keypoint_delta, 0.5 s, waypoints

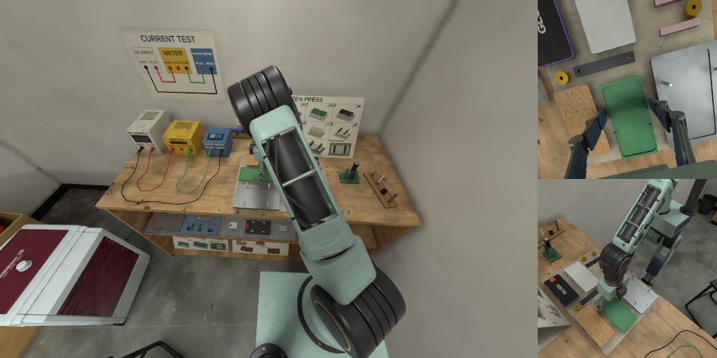R -29 652 568, 0 100 1, -6 1 -100, 91. Base. Camera 690, 0 78 63, 100 0 0

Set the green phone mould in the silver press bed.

R500500500499499481501499519 B500500500
